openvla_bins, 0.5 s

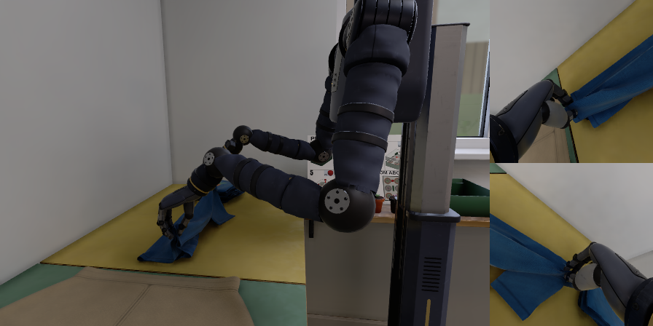R -125 84 1114, -7 98 19, -98 -10 17, 0, tips 17 40 124, 23 53 126, 5 52 125, -13 47 122, -28 49 110. L -175 176 772, -7 98 19, 98 10 -16, 0, tips 15 -42 122, 18 -57 124, 5 -55 124, -12 -52 121, -27 -54 109. Base. Camera 1183, -2 -98 -17

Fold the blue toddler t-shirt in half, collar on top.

99 101 128 130 127 136 0 128 128 128 128 128 128 128 128 128 128 128 128 128 128 128 107 109 129 130 127 136 0 128 128 128 128 128 128 128 128 128 128 128 128 128 128 128 128 128 128
